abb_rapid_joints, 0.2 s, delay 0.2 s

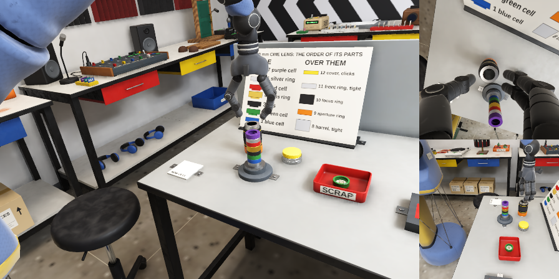R joints -44 136 27 102 -58 26 -135, 755 -471 144, -1 1 -100, 4 -100 -1, 56, tips 0 -40 176, 15 38 178, -15 38 178. Torso joints 563. Camera -87 -674 468, 83 35 -43, 33 -93 -12
MoveAbsJ [-43.6,136.1,27.1,101.6,-57.7,25.9,-135.1], vmax, fine, tool0;
g_MoveTo 55.8;
Set_thumb [0.0,-39.9,176.5];
Set_index [15.2,38.4,178.1];
Set_middle [-15.2,38.4,178.1];
Set_torso [563.2];

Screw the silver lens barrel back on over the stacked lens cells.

MoveAbsJ [-45.1,135.9,26.9,102.0,-56.2,24.3,-134.3], vmax, fine, tool0;
g_MoveTo 53.9;
Set_thumb [0.0,-38.9,176.5];
Set_index [15.2,38.0,178.1];
Set_middle [-15.2,38.2,178.0];
